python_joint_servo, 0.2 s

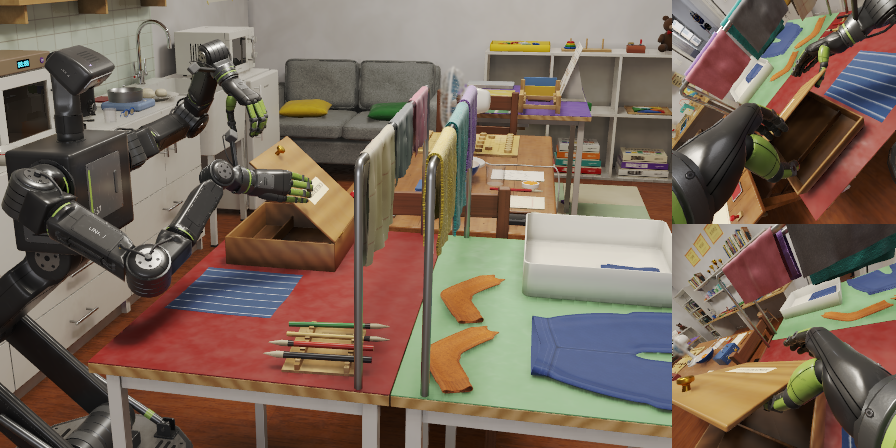R joints 63 11 -57 105 -150 56 -76, 503 170 998, 5 91 -42, 100 -2 7, 92, tips 15 -5 124, 21 102 125, 4 102 125, -12 103 122, -28 101 104. L joints 113 81 -59 117 105 -100 22, 337 333 1096, 1 1 -100, -94 34 0, 50, tips 15 -14 124, 21 -79 126, 4 -80 126, -12 -80 122, -28 -81 109. Torso joints 291. Base. Camera 1074 -1753 1527, -22 93 -30, 97 22 -1
right.servo_j([1.103, 0.187, -1.002, 1.825, -2.613, 0.982, -1.319])
right.gripper.move(0.092)
right.move_thumb(0.015, -0.005, 0.124)
right.move_index(0.021, 0.102, 0.125)
right.move_middle(0.004, 0.102, 0.125)
right.move_ring(-0.012, 0.103, 0.122)
right.move_little(-0.028, 0.101, 0.104)
left.servo_j([1.964, 1.406, -1.037, 2.039, 1.841, -1.742, 0.386])
left.gripper.move(0.050)
left.move_thumb(0.015, -0.014, 0.124)
left.move_index(0.021, -0.079, 0.126)
left.move_middle(0.004, -0.080, 0.126)
left.move_ring(-0.012, -0.080, 0.122)
left.move_little(-0.028, -0.081, 0.109)
torso.move(0.291)
base.move(0.000, 0.000, 0.000)

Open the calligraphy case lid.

right.servo_j([1.157, 0.183, -1.008, 1.787, -2.591, 0.991, -1.288])
right.gripper.move(0.091)
right.move_thumb(0.016, -0.005, 0.124)
right.move_little(-0.028, 0.102, 0.104)
left.move_thumb(0.015, -0.015, 0.124)
left.move_middle(0.004, -0.080, 0.125)
